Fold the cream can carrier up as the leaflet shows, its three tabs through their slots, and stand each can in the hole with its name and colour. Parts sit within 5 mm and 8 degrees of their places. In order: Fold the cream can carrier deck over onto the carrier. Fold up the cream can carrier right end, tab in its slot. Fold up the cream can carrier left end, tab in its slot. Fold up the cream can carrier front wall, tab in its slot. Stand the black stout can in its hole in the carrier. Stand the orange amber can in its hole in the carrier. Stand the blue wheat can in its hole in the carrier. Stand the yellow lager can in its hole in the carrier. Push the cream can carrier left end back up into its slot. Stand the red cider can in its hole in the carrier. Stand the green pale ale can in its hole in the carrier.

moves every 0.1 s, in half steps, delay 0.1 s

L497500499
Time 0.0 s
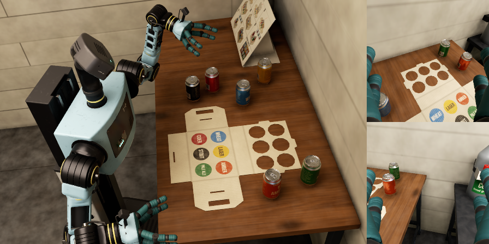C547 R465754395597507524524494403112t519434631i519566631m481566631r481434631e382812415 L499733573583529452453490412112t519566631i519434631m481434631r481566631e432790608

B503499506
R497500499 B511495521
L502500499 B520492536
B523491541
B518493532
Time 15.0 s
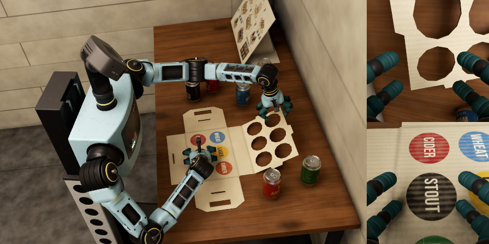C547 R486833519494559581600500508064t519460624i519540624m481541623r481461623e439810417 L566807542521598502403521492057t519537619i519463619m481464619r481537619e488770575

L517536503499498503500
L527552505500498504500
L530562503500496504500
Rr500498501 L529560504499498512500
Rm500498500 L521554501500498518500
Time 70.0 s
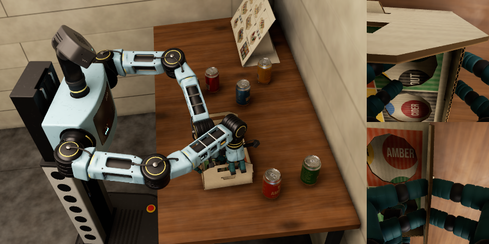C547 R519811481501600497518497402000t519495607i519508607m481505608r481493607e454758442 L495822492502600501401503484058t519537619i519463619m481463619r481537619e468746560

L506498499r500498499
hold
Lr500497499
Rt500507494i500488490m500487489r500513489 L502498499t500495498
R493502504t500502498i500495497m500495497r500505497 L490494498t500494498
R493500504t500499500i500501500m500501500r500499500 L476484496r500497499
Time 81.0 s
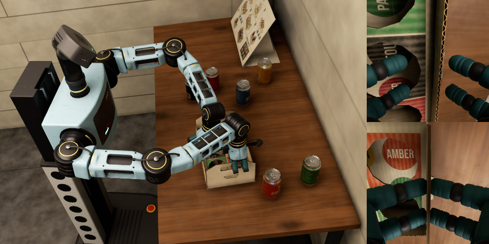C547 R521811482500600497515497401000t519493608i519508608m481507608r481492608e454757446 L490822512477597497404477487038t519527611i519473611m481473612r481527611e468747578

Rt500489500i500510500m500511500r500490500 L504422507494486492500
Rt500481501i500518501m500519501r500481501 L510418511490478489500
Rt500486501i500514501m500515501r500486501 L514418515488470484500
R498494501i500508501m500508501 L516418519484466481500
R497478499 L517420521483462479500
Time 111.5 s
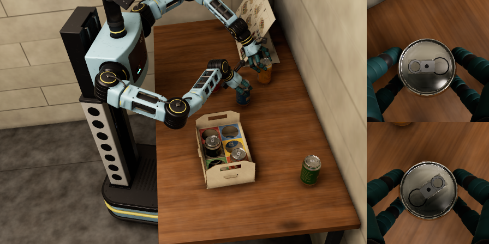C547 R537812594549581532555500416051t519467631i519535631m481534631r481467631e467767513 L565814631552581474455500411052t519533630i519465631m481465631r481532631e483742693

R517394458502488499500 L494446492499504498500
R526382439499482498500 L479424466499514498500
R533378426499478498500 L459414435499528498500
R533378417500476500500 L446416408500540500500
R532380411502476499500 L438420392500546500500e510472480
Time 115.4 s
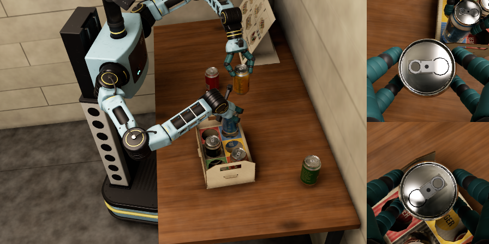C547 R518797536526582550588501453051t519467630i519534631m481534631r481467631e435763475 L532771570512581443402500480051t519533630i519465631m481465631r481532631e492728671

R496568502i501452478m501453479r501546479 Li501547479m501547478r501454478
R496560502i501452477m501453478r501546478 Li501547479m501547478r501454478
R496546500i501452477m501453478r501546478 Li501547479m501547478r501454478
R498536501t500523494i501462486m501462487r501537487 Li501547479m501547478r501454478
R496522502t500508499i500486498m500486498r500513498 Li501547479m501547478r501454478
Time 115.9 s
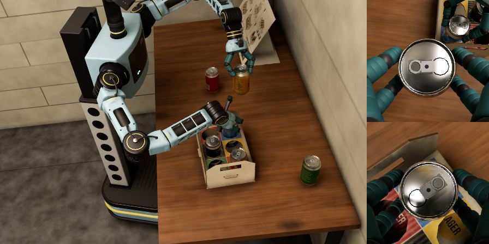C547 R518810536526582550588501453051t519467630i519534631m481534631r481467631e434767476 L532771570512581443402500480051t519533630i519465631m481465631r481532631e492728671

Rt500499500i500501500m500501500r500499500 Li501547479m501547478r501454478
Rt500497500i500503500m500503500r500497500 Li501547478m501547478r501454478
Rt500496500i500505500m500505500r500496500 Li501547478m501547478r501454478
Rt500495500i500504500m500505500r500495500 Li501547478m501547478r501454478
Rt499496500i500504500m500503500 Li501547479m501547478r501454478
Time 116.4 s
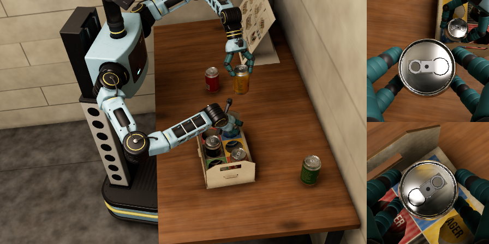C547 R518813536526582550588500453059t519463631i519538631m481538631r481463631e434768476 L532771570512581443402501480051t519533630i519465631m481465631r481532631e492728671

Ri500501500m500501500 Li501547479m501547478r501454478
R498498501t500500501r500499500 Li501547479m501547478r501454478
R498494501 Li501547478m501547478r501454478
R498474501t500501500 Li501547478m502547478r501454478
R495450504t500494500i500506500m500506500r500494500 Li502547479m502547478r502454478
R484424512499502498500t500491500i500508500m500509500r500491500 Li502547479m502547478r502454478
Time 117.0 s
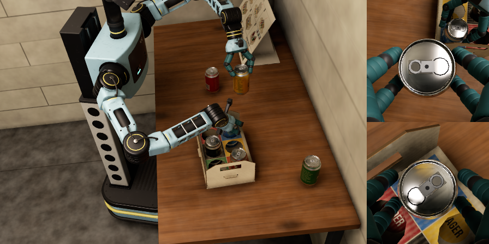C547 R518813536526582550588500453065t519460631i519541631m481540631r481460631e434768476 L532771570512581443402500480051t519533630i519465631m481466631r481532631e492728671

R468406525498504501500m500508500 Li502547479m502547478r502454478
R447400542498506501500t500495500 Li502547478m502547478r502454478
R428402557498510501500 L497496499i502547478m502547478r502454478
R417406567498510501500e490462489 L493496481i502547478m502547478r502454478
R412408570497512504500i500501500e496462491 L487498455i502547478m502547478r502454478
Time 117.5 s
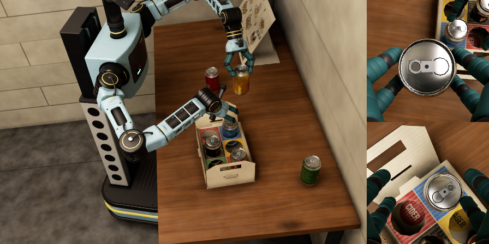C547 R512796541528583548587500450081t519451631i519548631m481549631r481452631e432762474 L532771570512581443402500480051t519533630i519465631m481465631r481532631e492728671

R410408571497512504500e505462496 L480498423i502547478m502547478r502454478
R408408572497512504500 L473498395i502547478m502547478r502454478
R408408572499510503500 L470496379i502547478m502547478r502454478
R408408572499510503500 L467496369i502547478m502547478r502454478
R409408573499510503500 L466496367i502547478m502547478r502454478
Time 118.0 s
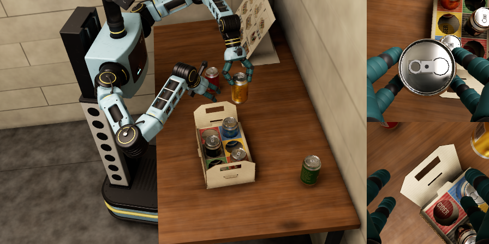C547 R493776556532584544582500442082t519451631i519549631m481549631r481451631e434753473 L529771552512581443402500480051t519533630i519465631m481466631r481532631e495726653

R409408573497512504500 L466496367497500499500i502547478m502547478r502454478
R409408573497512504500 L465496368i502547479m502547478r502454478
R412412570497512504500 L466496372i502547479m502547478r502454478
R422424563e551428544 L469496391i502547479m502547478r502454478
R436438551499506503500e539438539 L476496414i502547479m502547478r502454478
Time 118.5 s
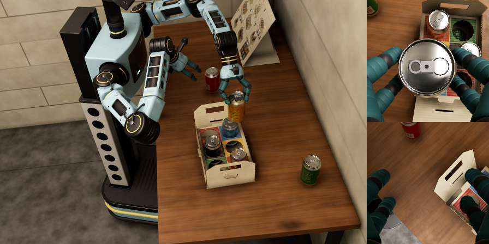C547 R475758569534585540576500435082t519451631i519549631m481549631r481451631e446741480 L523771526511581443402500481051t519533630i519465631m481466631r481532631e491729627

R457460534 L483496446i502547479m502547478r502454478
Li502547479m502547478r502454478
Li502547479m502547478r502454478
R496496506500500500500 Lt499471492i502547479m502547478r502454478
Li502547479m502547478r502454478
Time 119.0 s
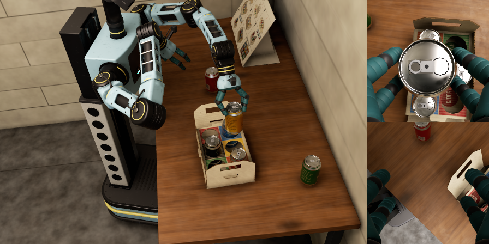C547 R469752574534586539575500434082t519451631i519549631m481549631r481451631e449736484 L521771516512581443402500480051t519533630i519465631m481466631r481532631e488730620

Li502547479m502547478r502454478
L497498504i502547479m502547478r502454478
L497516504501500502500i502547479m502547478r502454478
L495540504503500501500i502547479m502547478r502454478
L495570504505500502500i502547479m502547478r502454478e504526494
L495592504i502547479m502547478r502454478e506534495
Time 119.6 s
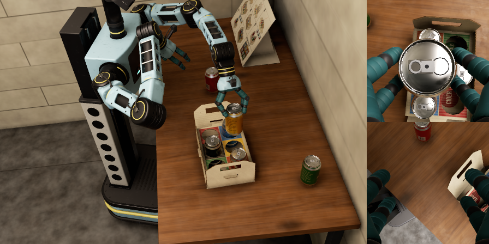C547 R469752574534586539575500434082t519451631i519549631m481549631r481451631e449735484 L521773516511581443402500480052t519533630i519465631m481466631r481533631e489731620

L496602506i502547479m502547478r502454478e508538494
L496604506i502547479m502547478r502454478
L496594506i502547479m502547478r502454478
L495584504i502547479m502547478r502454478
L495578504i502547479m502547478r502454478
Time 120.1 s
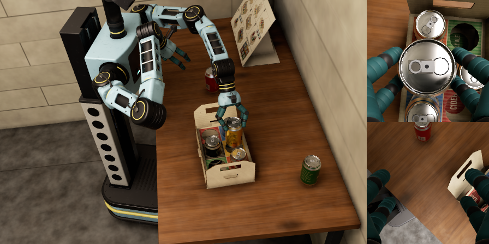C547 R469752574534586539575500434082t519451631i519549631m481549631r481451631e449735484 L521793516511582444402500480052t519533630i519465631m481466631r481533631e490738619

L497572504i502547479m502547478r502454478
L497566504i502547479m502547478r502454478
L497558504i502547479m502547478r502454478
L497546504i502547479m502547478r502454478
L497536504t499477495i502538487m502537486r502463486
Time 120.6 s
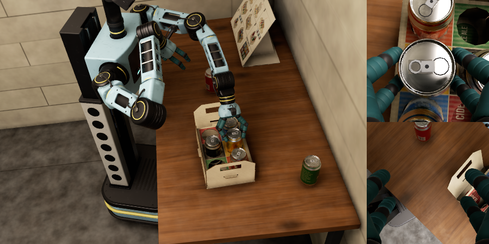C547 R469752574534586539575500434082t519451631i519549631m481549631r481451631e449735484 L520808516511582444402500480052t519533630i519465631m481466631r481533631e490746618

L497522504t500492499i501514498m501514498r501487498
Lt500501500i500499500m500499500r500501500
L499502503t500503500i500497500m500497500r500503500
Lt500504500i500495500m500495500r500504500
Lt500505500i500495500m500495500r500506500
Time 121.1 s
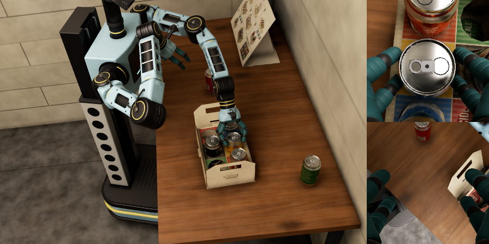C547 R469752574534586539575500434082t519451631i519549631m481549631r481451631e449735484 L520813517511582444402500480056t519536630i519463631m481463631r481535631e490749618

Lt500505500r500506500
Lt500502500i500499500m500499500r500503500
L497498504
L497494504i500501500
L497472504r500499500
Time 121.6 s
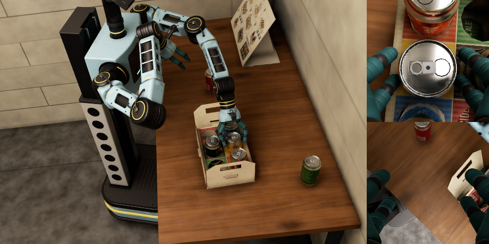C547 R469752574534586539575500434082t519451631i519549631m481549631r481451631e449735484 L520813516511582444402500480065t519540631i519459631m481459631r481541631e490749617

L498446505t500506500i500495500m500495500r500505500
L502414521t500509500i500492500m500492500r500508500
L507392541i500492500r500508500
L515374571m500495500
R501502506 L519364593
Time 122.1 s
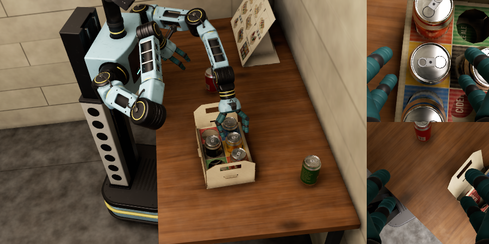C547 R469752574534586539575500434082t519451631i519549631m481549631r481451631e449735484 L521800520511582444402500480080t519549631i519453631m481453631r481547631e492742621

R513512522 L521358608e516422606
R527528542 L523356616e507428610
R547548573 L522358618e499436603
R563566598 L522358618
R575580617 L522358618
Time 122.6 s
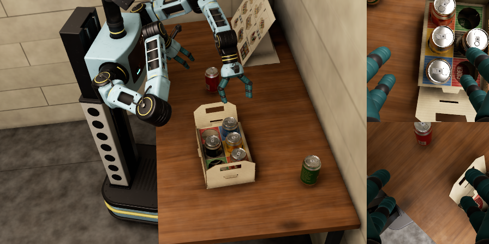C547 R474757581534586539575500434082t519451631i519549631m481549631r481451631e453736488 L526773541512582444402500480082t519549631i519451631m481451631r481549631e494727642

R581588625 L524356617
R583592629 L523358616
R585592628 L520364610
R584592626 L517386594
R579586622 L511412573
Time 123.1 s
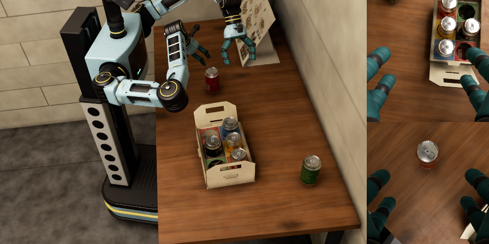C547 R491774606533587538575501434082t518451631i519549631m481549631r481451631e468740508 L531745563511582444402500480082t519549631i519451631m481451631r481549631e491719659

R568574603 L507444546
R552556579
R530536548
hold
hold
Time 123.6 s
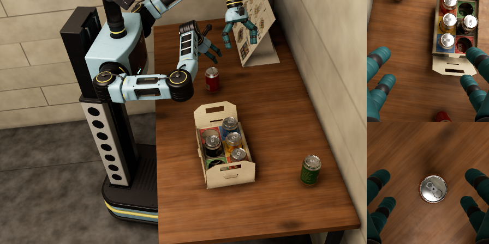C547 R502786623533586538575500434082t518451631i519549631m481549631r481451631e473746526 L532736571511582444402500480082t519549631i519451631m481451631r481549631e489717663

R501500502
hold
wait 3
R496498497 L496498497
R498498496 L496500495
hold
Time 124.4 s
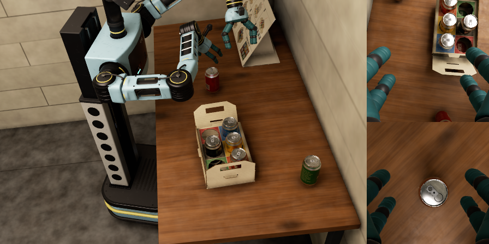C547 R503787624534586539575500434082t518451631i519549631m481549631r481451631e473746527 L532736571511582444402500480082t519549631i519451631m481451631r481549631e489717663

R498498496
hold
L497498499
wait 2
R496524493
R497550486
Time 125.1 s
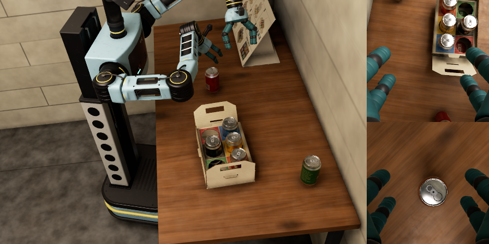C547 R503787623534586539575500434082t518451631i519549631m481549631r481451631e473746527 L532736570511582444402500480082t519549631i519451631m481451631r481549631e489717663

R497580481
R497596481
R497598486
R499590489t500504500i500495500m500495500r500505500
R500578496
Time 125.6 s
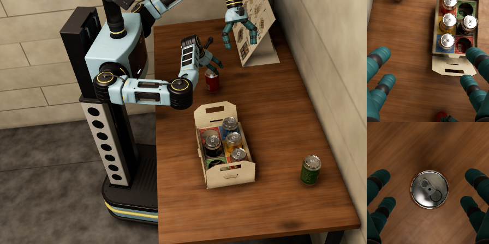C547 R503803621534586539575500434082t518451631i519549631m481549631r481451631e473753524 L532736570511582444402500480082t519549631i519451631m481451631r481549631e489717663

R500566500t500504500r500505500
R500546500t500504500i500495500m500495500r500505500
Rt500504500i500495500m500495500r500505500
R497510499t500504500i500495500m500495500r500505500
Rt500504500i500495500m500495500r500505500
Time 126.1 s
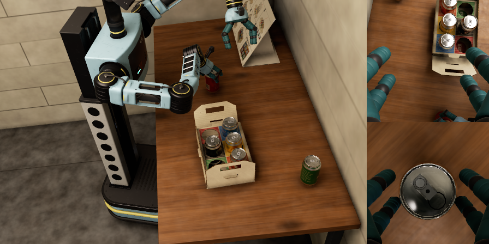C547 R503813620534586539575500434068t519457631i519542631m481542631r481459631e472759524 L532736570511582444402500480082t519549631i519451631m481451631r481549631e489717663

Rt500504500i500495500m500495500r500505500
Rt500504500i500495500m500495500r500505500
Rt500504500i500495500m500495500r500505500
Rt500505500i500499500m500495500r500505500
Rt500505500i500501500m500501500r500500501
Rt500501500i500498500m500498500r500502500
Rt500512498i500478496m500479496r500521496
Rt500524493i500460487m500460487r500538487
Rt500533489i500451478m500451478r500548478
hold
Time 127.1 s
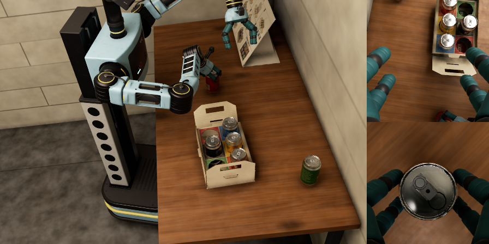C547 R503814620534586538575500434052t519466631i519535631m481534631r481466631e472759524 L532736570511582444402500480082t519549631i519451631m481451631r481549631e489717663

R497494499t500530489
R497472499
R496446493
R489422468
R479404439
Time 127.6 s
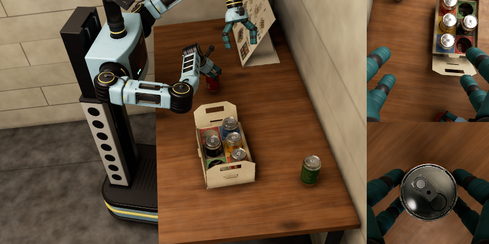C547 R503811620534586538575500434051t520467630i519534631m481534631r481467631e472757524 L532736571511582444402500480082t519549631i519451631m481451631r481549631e489717663

R470400412
R467400396
R463402389500502500500
R463404387
R462406385
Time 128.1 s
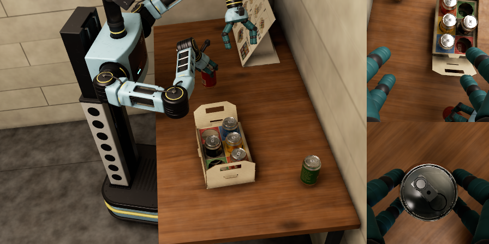C547 R499792604534585539575500434051t520467630i519534631m481534631r481467631e468749508 L532736570511582444402500480082t519549631i519451631m481451631r481549631e489717663

R463408382 L496502502
R460418377 L487522506500502500500e499504516
R459428371 L477548516497502499500
R457444365 L459580526495502498500
R455458362 L447608537493504499500
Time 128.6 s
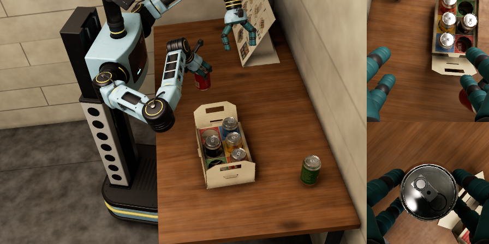C547 R492775581535585539574500433051t520467630i519534631m481534631r481467631e454743487 L531739571511582444402500481082t519549631i519451631m481451631r481549631e489717666

R454474360 L439626543491504500500
R453488358 L436634547491506500500e484558590
R454494356 L434636548491506500500e479558584
R453498358 L432638547491506500500e475558577
R457498376 L432638547491506500500e472560571
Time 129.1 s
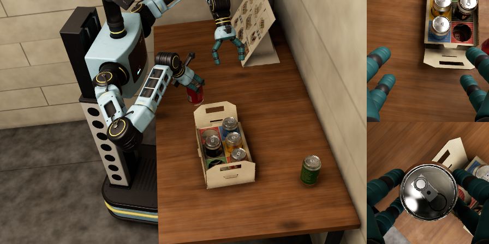C547 R484770553535585539574500433051t520467630i519534631m481534631r481467631e425745470 L521763579511579439401501483082t519549631i519451631m481451631r481549631e486727683

R467498400 L432638547491506500500e470560566
R478498437 L433638546491506500500
L435636545491504500500
L442630528489504501500
L453622509489504501500
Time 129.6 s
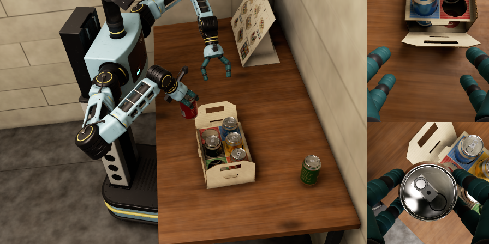C547 R478770535535585539574500433051t520467630i519534631m481534631r481467631e403746467 L508791587510574434401500486082t519549631i519451631m481451631r481549631e480739696

L469608482488502499500
L482594460490502498500
L494580443490502498500e545534442
Rt499529491i501452478m501452478r501547478 L502568435
L503538434
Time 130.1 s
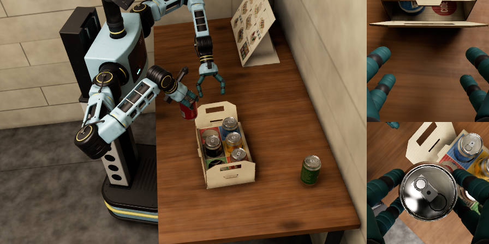C547 R478770534534586538574500433051t520467630i519534631m481534631r481467631e403746467 L502812584509569428401500488082t519549631i519451631m481451631r481549631e483749694

Ri501452478m501452478r501547478 L504508436502500499500
Ri501452478m501452478r501546479 L507476437509498500500
Ri501452478m501452478r501546479 L506460435519498502500
Ri501452478m501452478r501547478 L508456434521498503500
Ri501452478m501452478r501547478 L507460437521500503500
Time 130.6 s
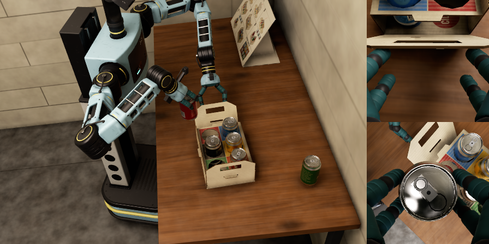C547 R478770534534586538574500433051t519467630i519534631m481534631r481467631e403746467 L504815571508571430401500488082t519549631i519451631m481451631r481549631e491750681

Ri501452478m501452478r501547478 L504468445518500500500
Ri501452478m501452478r501546478 L502476454513500500500
Ri501452478m501452478r501546478 L501482462511500499500
Ri501452478m501452478r501547478 L500486469
Ri501452478m501452478r501546478 L500490473504500500500
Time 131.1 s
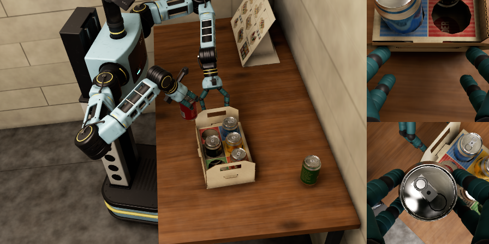C547 R478770534534586538574500433051t519467630i519534631m481534631r481467631e403746467 L505809560507580440401500488082t519549631i519451631m481451631r481549631e496745667

Ri502452478m502452478r502546478 L500492478504500500500
Ri502452477m502452477r502546478 L501494479
Ri502452477m502452477r502546478 L502496481
Ri502452478m502452478r502546478 L499496480502500499500i500500501e503494474
Ri502453478m502452478r502547478 L500496482e502494477
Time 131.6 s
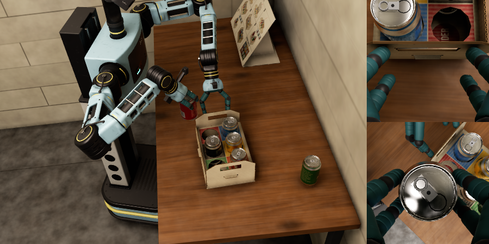C547 R478770534534586538574500433051t519467630i519534631m481534631r481467631e403746467 L506808554507582443401500488082t519549631i519451631m481451631r481549631e498744660

Ri502453478m502452478r502547478 L500498487e502496481
Ri502453478m502452477r502547478 Lt500500501e501498488
Ri502453478m502452477r502546478
Ri502453478m502452477r502546478
Ri502453478m502452478r502547478 Li500501500
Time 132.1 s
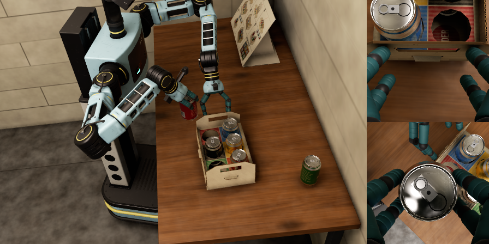C547 R478770534534586538574500433051t519467630i519534631m481534631r481467631e403746467 L506808553507582443401500488083t519549631i519451632m481451631r481549631e498743658

Ri502453477m502452477r502547478
Rt499529491i502453478m502452477r502547478 L497498499t500499500i500501499
Ri502453478m502452477r502547478 L496494511
Ri502453478m502452477r502547478 L494484525
Ri502453478m502452477r502547478 L494468538500500500500
Ri502453478m502452477r502547478 L493450546i500499500
Ri502453478m502452477r502547478 L492440544
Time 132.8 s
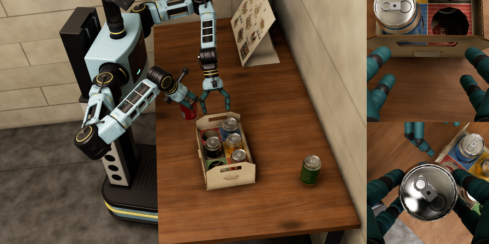C547 R478770534534586538574500433051t519467630i519534631m481534631r481467631e403746467 L505805556507582443401500488081t519549631i519452631m481451631r481549631e497742661

Ri502453478m502452477r502547478 L493440537
Ri502453478m502452477r502547478 L494456525
Ri502453478m502452477r502547478
Ri502453478m502452477r502547478
Ri502453478m502452477r502547478
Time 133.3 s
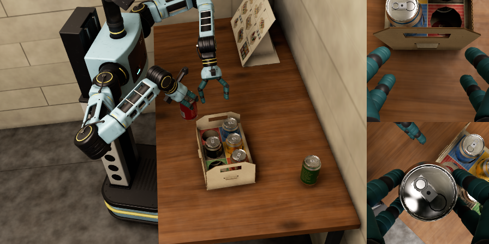C547 R478770534534586538574500433051t519467630i519534631m481534631r481467631e403746467 L505796561507582443401500488082t519549631i519451631m481451631r481549631e495738668

Ri502453478m502452477r502547478 L498496501
Ri502453478m502452477r502547478
Ri502453478m502452477r502547478 L502498504
Ri502453478m502452477r502547478 L519496515500492500500
Ri502453478m502452477r502547478 L543494528500484500500
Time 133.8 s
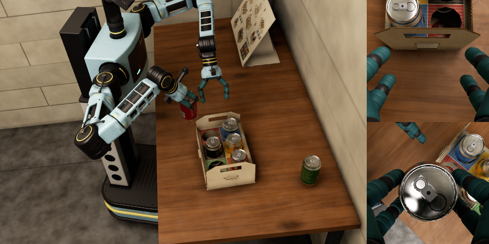C547 R478770534534586538574500433051t519467630i519534631m481534631r481467631e403746467 L505796562507582443401500488082t519549631i519451631m481451631r481549631e495737668

Ri502453478m502452477r502547478 L572490547503474501500
Ri502453478m502452478r502547478 L596488560503466501500
Ri502453478m502452478r502547478 L611486568503460501500
Ri502453478m502452478r502547478 L618484574503456501500e488494530
Ri502453478m502452477r502547478 L619484575503456501500e489490523
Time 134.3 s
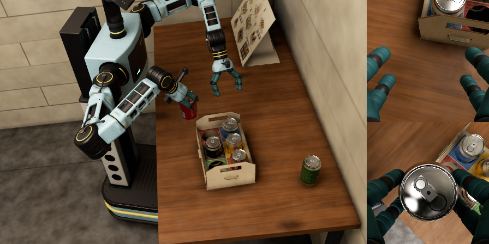C547 R478770534534586538574500433051t519467630i519534631m481534631r481467631e403746467 L521794571517583447405499468082t519549631i519451631m481451631r481549631e493737674

Ri502453478m502452477r502547478 L619484575503456501500
Ri502453478m502452477r502547478 L622484576503456501500
Ri502453478m502452477r502547478 L621484575503454501500
Ri502453478m502452477r502547478 L621484575503454501500
Ri502453478m502452477r502547478 L621484575504454500500
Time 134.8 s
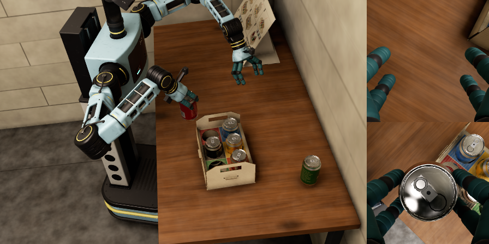C547 R478770534534586538574500433051t519467630i519534631m481534631r481467631e403746467 L546791586531584455419498442082t519549631i519451631m481451631r481549631e492736677

Rt499529492i502453478m502452477r502547478 L621484575504456500500
Ri502453478m502452477r502547478 L621484575504456500500
Ri502453478m502452478r502547478 L620484573503456501500
Ri503453478m502453477r502547478 L617484572502456499500
Ri503453478m503453477r503547478 L601484562504462498500
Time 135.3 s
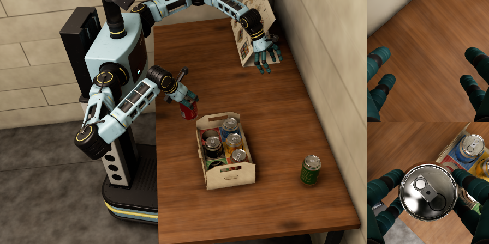C547 R478770534534586538574500433051t519467630i519534631m481534631r481467631e403746467 L571788601540586468440498420082t519549631i519451631m481451631r481549631e493737674

Ri503453478m503453477r503547478 L580488550504470498500
Ri503453478m503453478r503547478 L551492531502480499500
Ri503453478m503453478r503547478
Ri503453478m503453478r503547478 L508496507
Ri503453478m503453478r503547478 L501496502501498497500
